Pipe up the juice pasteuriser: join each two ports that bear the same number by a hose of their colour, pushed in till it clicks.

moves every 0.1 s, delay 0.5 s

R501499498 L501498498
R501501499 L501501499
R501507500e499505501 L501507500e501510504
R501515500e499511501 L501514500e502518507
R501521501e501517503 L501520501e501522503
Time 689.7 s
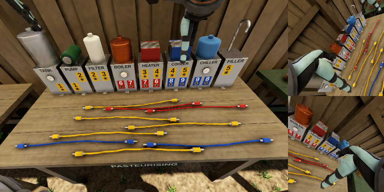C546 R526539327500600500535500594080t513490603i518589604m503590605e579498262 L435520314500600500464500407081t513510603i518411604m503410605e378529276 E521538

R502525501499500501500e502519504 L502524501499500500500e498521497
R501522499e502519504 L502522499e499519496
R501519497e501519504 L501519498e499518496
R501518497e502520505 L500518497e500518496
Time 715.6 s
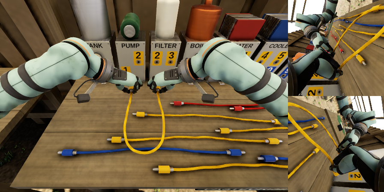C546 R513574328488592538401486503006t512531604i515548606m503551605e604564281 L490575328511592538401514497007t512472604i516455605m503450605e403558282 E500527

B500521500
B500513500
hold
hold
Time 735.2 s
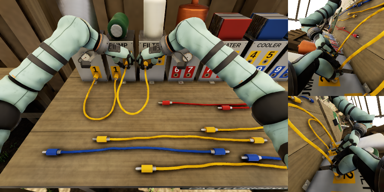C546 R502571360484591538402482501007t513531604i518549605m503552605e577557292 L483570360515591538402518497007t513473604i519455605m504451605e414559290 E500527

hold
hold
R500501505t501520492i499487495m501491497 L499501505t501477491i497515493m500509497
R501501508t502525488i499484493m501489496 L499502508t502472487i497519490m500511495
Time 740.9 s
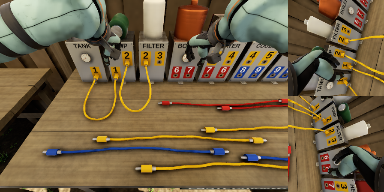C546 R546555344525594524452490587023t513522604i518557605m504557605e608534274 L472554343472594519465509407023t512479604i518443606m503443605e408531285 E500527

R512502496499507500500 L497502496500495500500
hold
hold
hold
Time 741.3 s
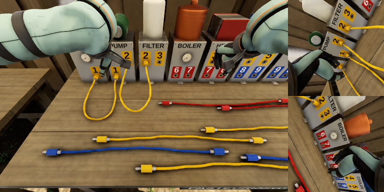C546 R568560338532594511486493599023t513522604i518557605m504557605e616532265 L467560337466594508494506400023t512479604i518443606m503443605e409526285 E500527

hold
hold
R497498498 L499499498
hold
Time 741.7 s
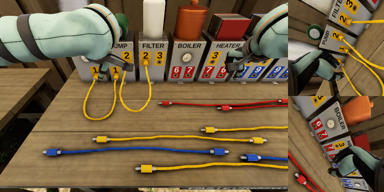C546 R575562337534594506498494600023t513522604i518557605m504557605e618532262 L465562335466594504503505400023t512479604i518443606m503443605e410525284 E500527

hold
hold
B500499500
B500492500
L500498499 B500481500
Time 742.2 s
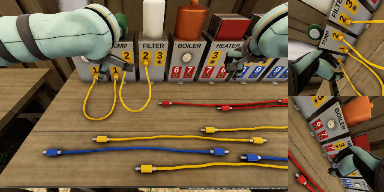C546 R574562336534594506498495600023t513522604i518557605m504557605e618532263 L465562335466594504503505400023t512479604i518443606m503443605e410525284 E500527

R504499499500500500500 B500468500
R506500499 B500457501
B500449501
B500443500
B500439500
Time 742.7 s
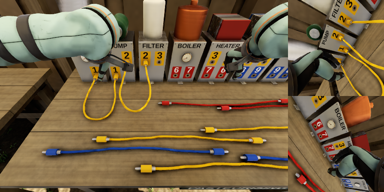C546 R575562336534594506498495600023t513522604i518557605m504557605e619532263 L465562335466594504503505400023t512479604i518443606m503443605e411525284 E500527

B500439501
B500441501
B500446500
R498498499 B500454500
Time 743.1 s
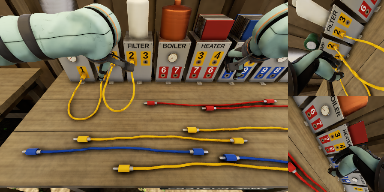C546 R575562336534594506498495600023t513522604i518557605m504557605e618532263 L466562335466594504502505400023t512479604i518443606m503443605e411525284 E500527

B500463500
B500475500
B500488500
hold
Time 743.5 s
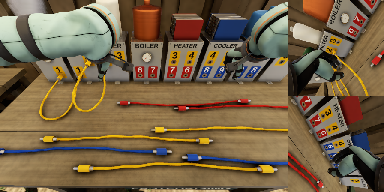C546 R574562336534594506498495600023t513522604i518557605m504557605e617532263 L465562335466594504503505400023t512479604i518443606m503443605e409525284 E500527

hold
hold
hold
hold
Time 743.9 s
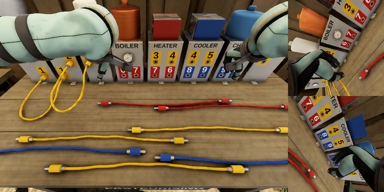C546 R574563337534594506498495600023t513522604i518557605m504557605e615532263 L464562335465594504503505400023t512479604i518443606m503443605e408525284 E500527

hold
hold
R498499499 L498500499
R500506499 L500507498
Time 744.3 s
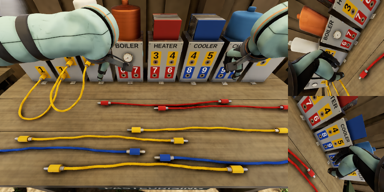C546 R574562336534594506498495600023t513522604i518557605m504557605e618532263 L465562335466594504503505400023t512479604i518443606m503443605e410525284 E500527

R501516499 L501516498
R502525499 L501525499
R502531499 L501531499
R502533499 L502533498
